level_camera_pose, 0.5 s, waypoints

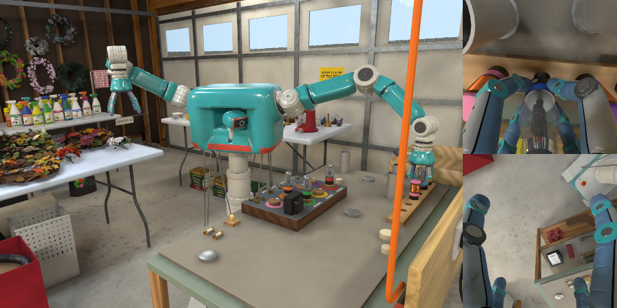R -436 182 1361, 0 100 0, 93 0 -38, 126, tips 0 -73 123, 72 0 123, 0 72 123, -72 0 123. L 689 471 1203, 1 100 -1, -14 1 99, 25, tips 0 20 123, 20 0 123, 0 -19 123, -19 0 123. Base. Camera 546, -1 27 96, 100 4 0
R391546590500600500593500462126t500500500i500500500m500500500r500500500 L672618551501600499486501599025t500500500i500500500m500500500r500500500 B500500500

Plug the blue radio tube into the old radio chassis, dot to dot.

L657591551500600499513501599009t500467474i457500460m500542461r544500459
